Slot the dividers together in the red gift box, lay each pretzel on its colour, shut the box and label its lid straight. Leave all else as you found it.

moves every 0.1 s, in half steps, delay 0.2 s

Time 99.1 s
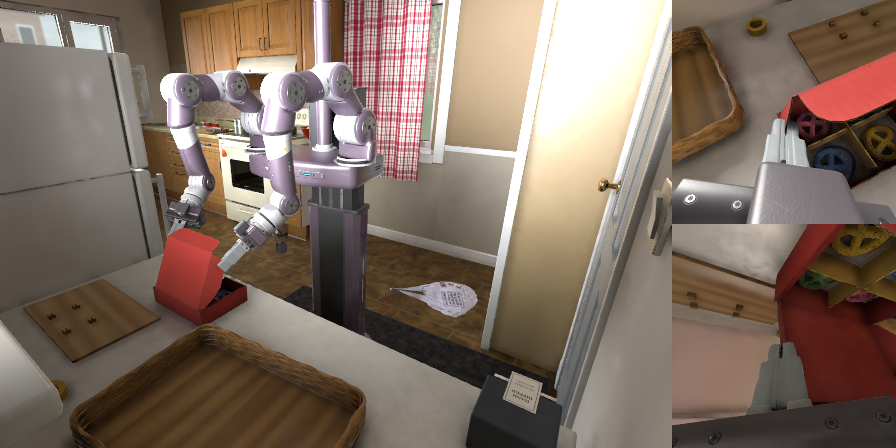C521 R383606479478560423597522490001e395501527 L429607450436560452455521587001e473502485

R515506502490536486500 L498508515510464514500
R515506502490536486500 L498508515508462515500
R516508504486534487500 L498510515506462517500
R516512506483532490500 L498514517503466520500
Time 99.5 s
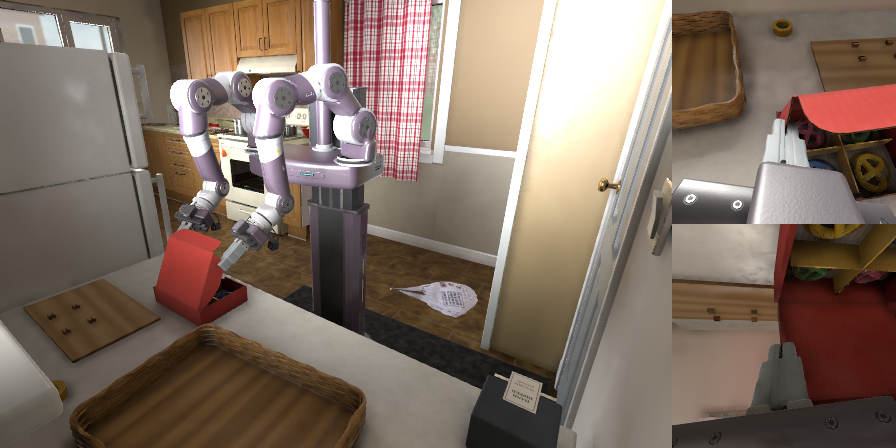C521 R385607479463556426592511463002e404506520 L428608452444556440432511573001e466505493

R517518510477526497500 L503522520493474522500
R518526516471518507500 L508530523483482525500
R519532518468510514500 L512534524477488524500
R516532517471504515500 L514536521477494522500
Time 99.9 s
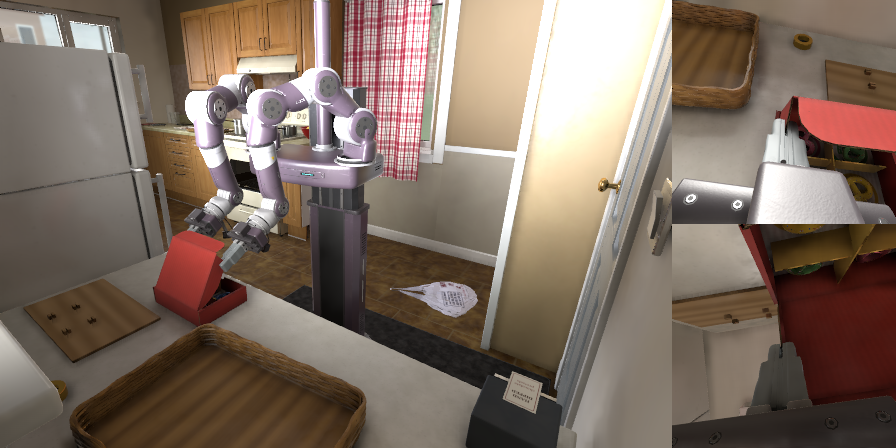C521 R388610480450546427583500444001e415513514 L428610455450546427418501557001e459512501

R512524514479500514500 L510530516481498515500
R509518510486500510500 L509522512488498509514
R506510507 L506514509495498505500
R505504505498500500500
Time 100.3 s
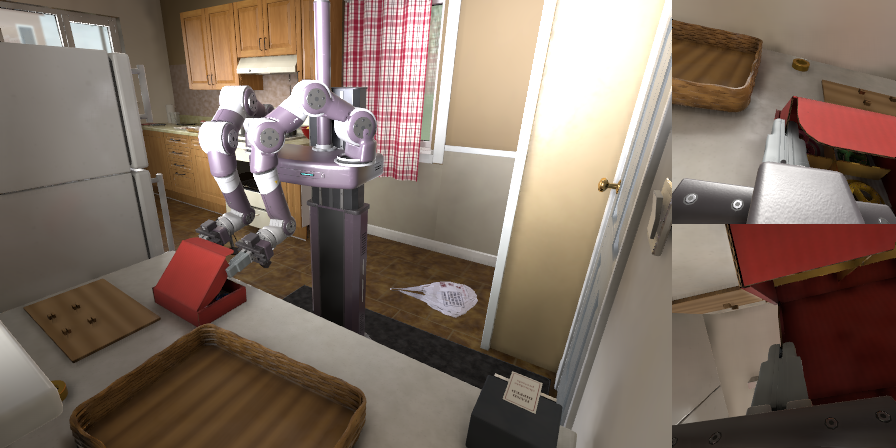C521 R390615483444525421581498441001e421535513 L429616458447524419416498554001e456533508

hold
L501500506
L508498517
L519494528500500498500
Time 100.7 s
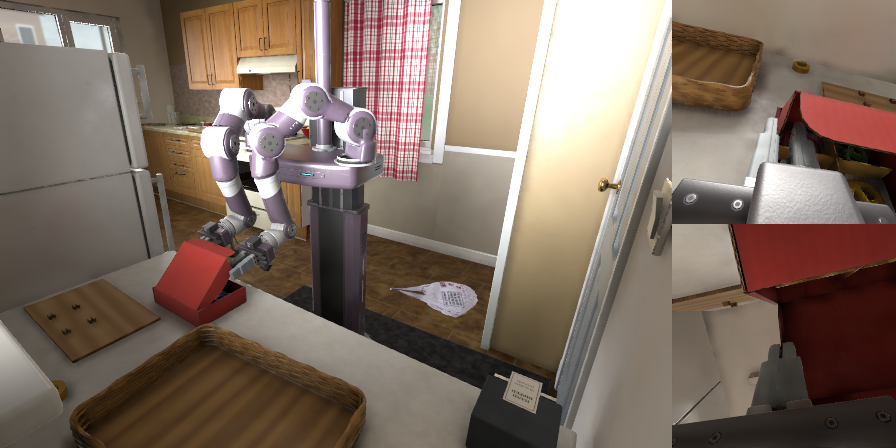C521 R391616483444524421581498442001e422536513 L430617458447524419416498554015e456534508

L538484536501506494500
L552476537499514486500
L553472524497520480500
L544472510496524474504
